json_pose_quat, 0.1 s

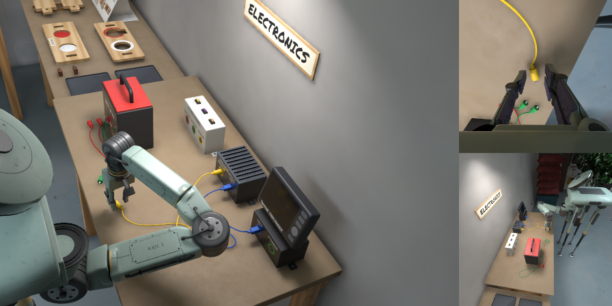R 435 294 48, -3 12 -99, -99 -15 1, 34. Base. Camera 210 -703 1146, 39 64 -66, 89 -44 10
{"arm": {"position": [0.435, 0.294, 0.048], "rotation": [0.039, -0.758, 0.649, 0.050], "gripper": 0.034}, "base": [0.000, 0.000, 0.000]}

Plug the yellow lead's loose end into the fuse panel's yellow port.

{"arm": {"position": [0.435, 0.296, 0.026], "rotation": [0.038, -0.763, 0.643, 0.048], "gripper": 0.029}}
